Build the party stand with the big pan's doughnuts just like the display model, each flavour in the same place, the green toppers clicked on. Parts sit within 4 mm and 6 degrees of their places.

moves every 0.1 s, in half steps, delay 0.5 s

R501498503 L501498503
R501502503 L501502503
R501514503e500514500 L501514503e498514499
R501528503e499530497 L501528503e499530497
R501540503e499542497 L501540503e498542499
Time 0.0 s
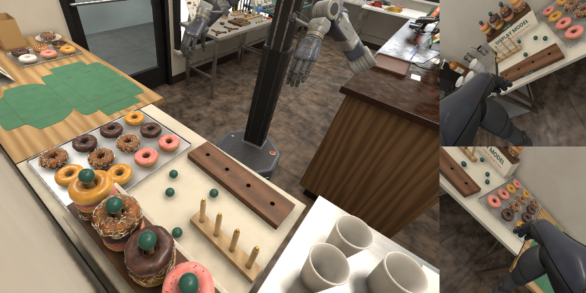C543 R483605518500600500452500412096t515488623i521606624m504606625r487607622l472604602e479602599 L580594458500600500549500587096t515512623i521394624m504394625r487393622l472396602e657586491

R500548500e503546503 L500548500e499548502
R499552502e507548504 L499552502e500548506
R501546503e504544501 L501546503e501544503
R501540503e500540500 L501538503e500540500
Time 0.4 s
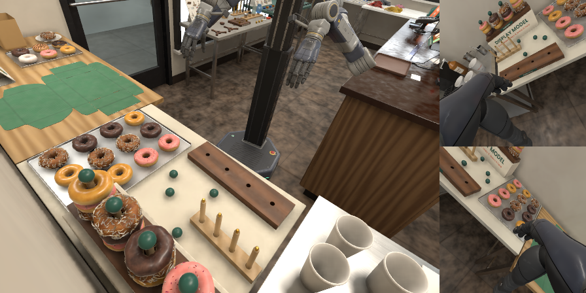C543 R484607518500600500452500412096t515488623i521606624m504606625r487607622l472604602e480603600 L580597458500600500549500587096t515512623i521394624m504394625r487393622l472396602e657588491

R501538503e498538499 L501536503e500538500
R501538503e499538497 L501538503e498540499
R501536503e497540497 L502538501e499540497
R499538502e499542497 L502540501e499540497
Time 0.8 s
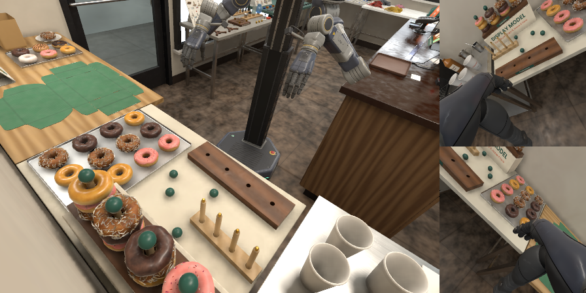C543 R483618518500600500452500412096t515488623i521606624m504606625r487607622l472604602e480613600 L580608458500600500549500587096t515512623i521394624m504394625r487393622l472396602e657598492

R500540500e501542498 L501540503e498542499
R502540501e498540499 L501538503e498540499
R501534503e495536496 L499532502e497534495
R501522503e490528493 L499522502e499526491
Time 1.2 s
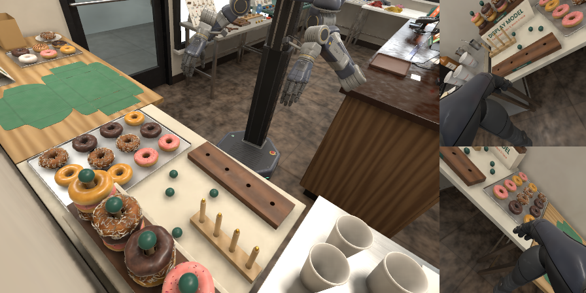C543 R484626518500600500452500412096t515488623i521606624m504606625r487607622l472604602e481622600 L580616458500600500549500587096t515512623i521394624m504394625r487393622l472396602e658607492

R501508503
L501502503
hold
hold
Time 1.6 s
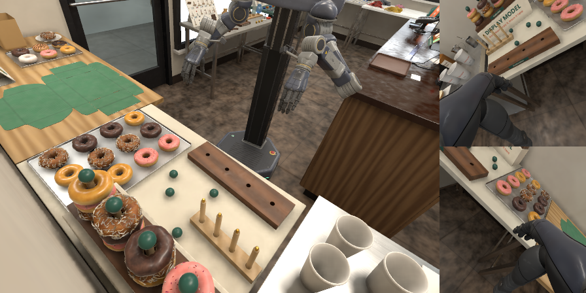C543 R484635518500600500452500412096t515488623i521606624m504606625r487607622l472604602e480631600 L580625458500600500549500587096t515512623i521394624m504394625r487393622l472396602e657616492

hold
hold
Lr500502500
Li501500500m501500500r500520501l501508504
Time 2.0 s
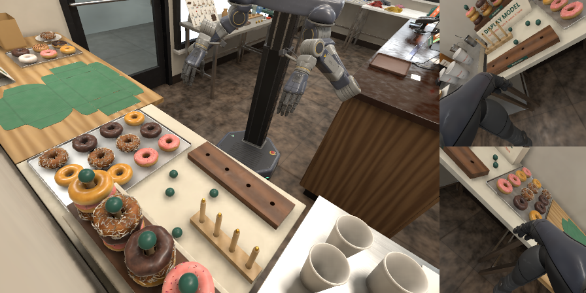C543 R483637518500600500452500412096t515488623i521606624m504606625r487607622l472604602e479635599 L580627458500600500549500587096t515512623i521394624m504394625r487393622l472396602e657619491

Li502500500r501551487l503537506
Li502500500m502500500r502561457l507561486
Lr502540448l506552460
Lr502513464l504525456
Lr501501488l500503475
Lr500500498l500500492
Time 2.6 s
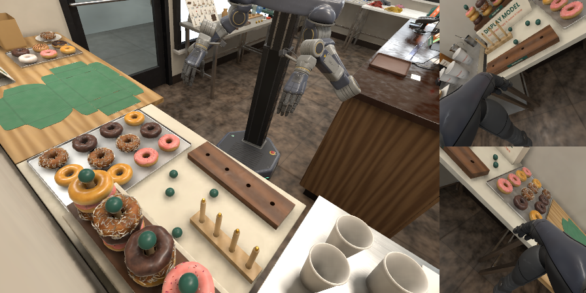C543 R483637518500600500452500412096t515488623i521606624m504606625r487607622l472604602e479635599 L580627458500600500549500587096t515512623i521394624m504394625r487400622l472398603e657619491

Lr500500496l500499496
Rr500499500 Lr500500498l501500498
Ri501500500m501500500r500480501l501492504 Lr500500498l501500498
Ri502500500m502500500r501448487l503463506 Lr500500499l500500498
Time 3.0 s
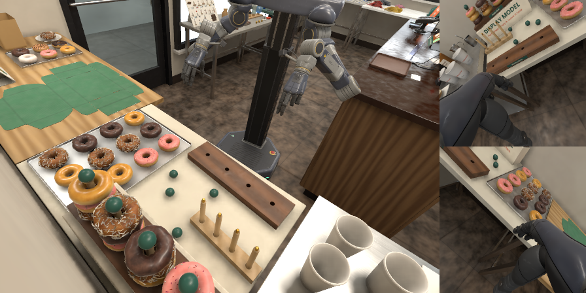C543 R483637518500600500452500412096t515488623i521606624m504606625r487607622l472604602e479635599 L580627458500600500549500587096t515512623i523394624m506394625r490460571l479462571e657619491

Ri502500500r502438457l507439486 Ll500500499
Rr502460448l506448460
Rr502488463l504475456
Rr501499488l500497472
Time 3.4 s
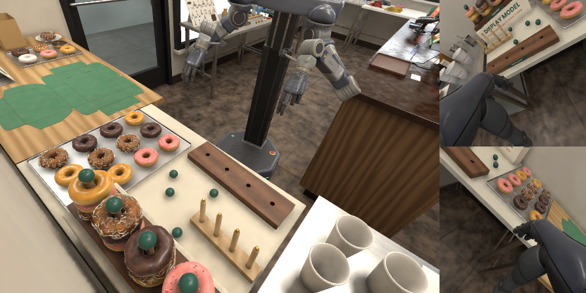C543 R483637518500600500452500412096t515488623i521606624m504606625r487606622l472604602e479635599 L580627458500600500549500587096t515512623i523394624m506394625r490460567l479461561e657619491

Rr500500498l500500492
Rr500500498l501500498
Rr500500498l501500498 B504501499
Rr500500498l500500498 B510504497
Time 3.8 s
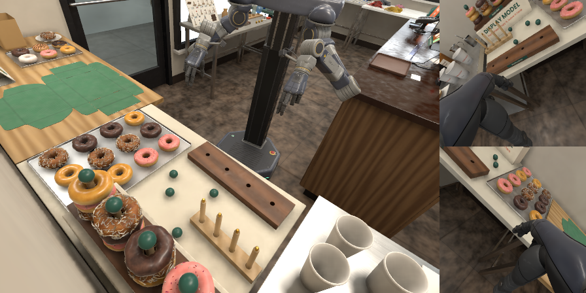C543 R483637518500600500452500412096t515488623i523605624m506606625r489540582l478542588e479635599 L580627458500600500549500587096t515512623i523394624m506394625r490460566l479461560e657619491

Rr500500498l500500499 B518507495
Rl500501499 B526509493
B533512492
B539514490
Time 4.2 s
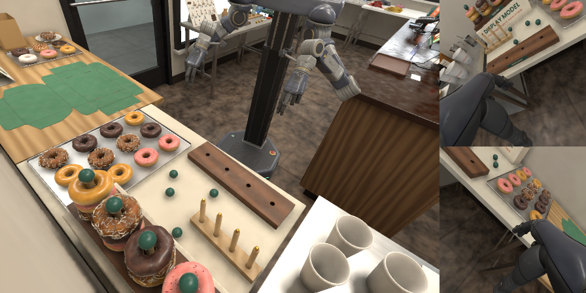C543 R483637518500600500452500412096t515488623i523606624m506606625r490540569l479538562e479635599 L580627458500600500549500587096t515512623i523394624m506394625r490460566l479461560e657619491

B544516488
B549517487
B553519486
B556520485
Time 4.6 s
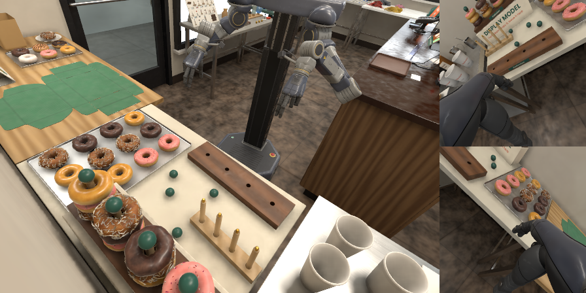C543 R481637512500600500450500413096t515488623i523606624m506606625r490540566l479539560e478635593 L577627451500600500550500587096t515512623i523394624m506394625r490460566l479461560e655619483

B558521485
B560521485
B561521484
B560521484
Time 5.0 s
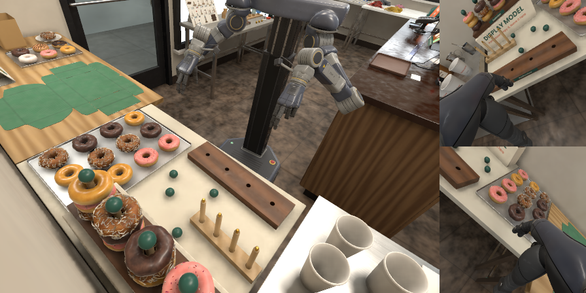C543 R475637496500600500447500415096t515488623i523606624m506606625r490540566l479539559e475635577 L568627431500600500553500585096t515512623i523394624m506394625r490460566l479461560e647619461

B557520485
B555519486
B552518486
B547517487
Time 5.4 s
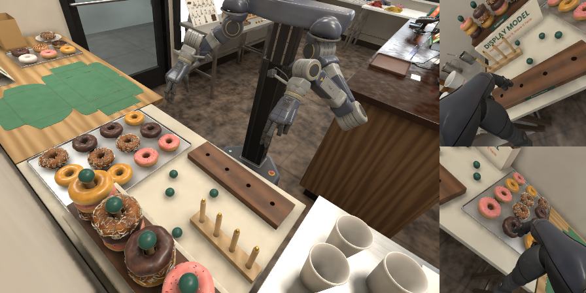C543 R466637474500600500444500417096t515488623i523606624m506606625r490540566l479539559e470635556 L557627406500600500557500582096t515512623i523394624m506394625r490460566l479461560e637619432

B541515489
B536513491
B530511492
B523508494
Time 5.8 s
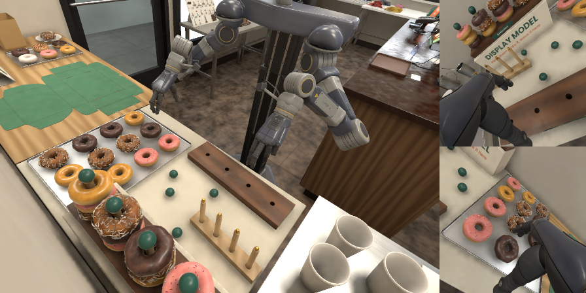C543 R456637454500600500440500420096t515488623i523606624m506606625r490540566l479539559e464635535 L543627381500600500561500580096t515512623i523394624m506394625r490460566l479461560e625619403

B515505496
B507503498
hold
L503496505
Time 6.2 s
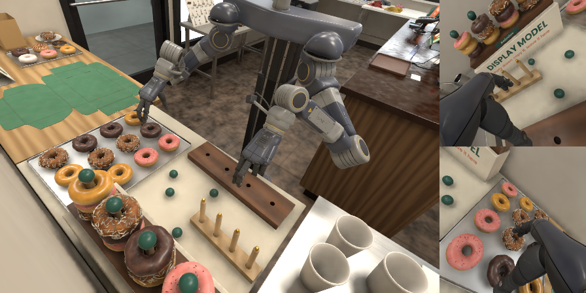C543 R448637439500600500437500422096t515488623i523606624m506606625r490540566l479539559e458635520 L533627363500600500563500577096t515512623i523394624m506394625r490460566l479461560e615619383

hold
hold
hold
hold
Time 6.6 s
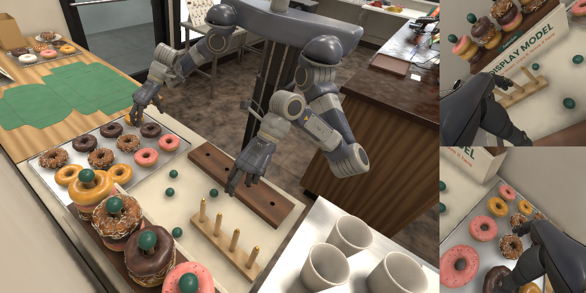C543 R445637433500600500436500423096t515488623i523606624m506606625r490540566l479539559e456635514 L528627356500600500564500577096t515512623i523394624m506394625r490460566l479461560e611619375

hold
R499498504 Lt500499500i500502501m500501500
R479498508495506496500 L502498501t500491501i500512501m500509500
R458496514489514494500 L501500498t500488501i500514501m500512500
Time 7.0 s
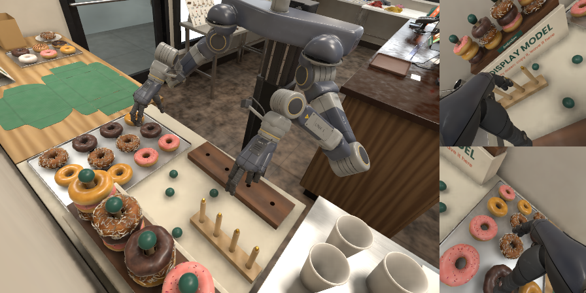C543 R445637433500600500436500423096t515488623i523606624m506606625r490540566l479539559e456635514 L529627357500600500564500577096t515512623i523394624m506394625r490460566l479461560e611619375

R441494519486520491500 Lt500486501i501511500m500512500
R434494523484524491500 Lt500489500i501510500m500512500
R434494523482526490500 Lt500489500i500511500m500512500
R438494522482526490500e514508515 L503498497t500487500i500511500m500512500
